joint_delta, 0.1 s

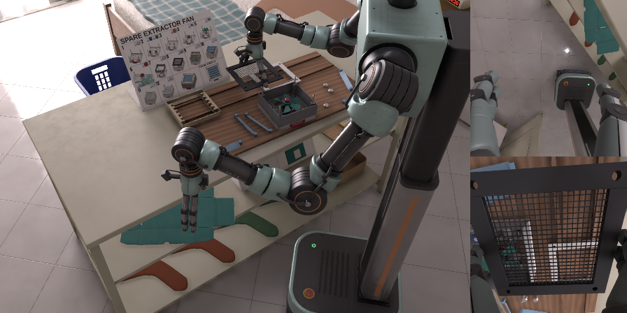R joints 12 28 92 28 -103 52, 474 -399 143, 0 0 -100, 62 -78 0, 126, tips 0 -92 135, 12 90 136, -12 90 136. L joints 21 14 94 15 -115 91, 512 317 193, 0 0 -100, 0 -100 0, 126, tips 0 75 145, 12 -74 147, -12 -74 147. Torso joints 853. Base. Camera 221 1083 1214, 16 -68 -71, -98 -20 -2

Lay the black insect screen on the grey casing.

R394529629537496574500t500511507i500491505m500491505 L501500499499501500500 B500500500
